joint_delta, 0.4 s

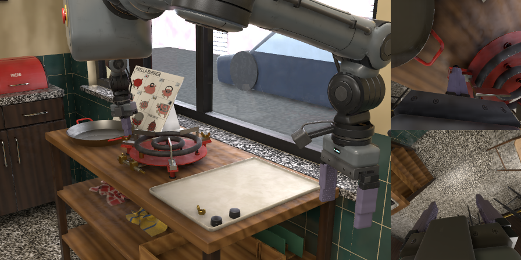R joints -30 91 13 108 -73 -5 108, 336 -518 1117, 0 0 -100, 0 -100 0, 94. L joints 48 97 -121 93 -12 7 -43, 128 613 933, 10 -9 -99, 77 -62 14, 0. Torso joints 648. Base. Camera -125 -1126 1484, 28 91 -30, 95 -30 -1

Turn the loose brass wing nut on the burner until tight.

R501498501499497499499500 L493504506563505443510500 B500500500
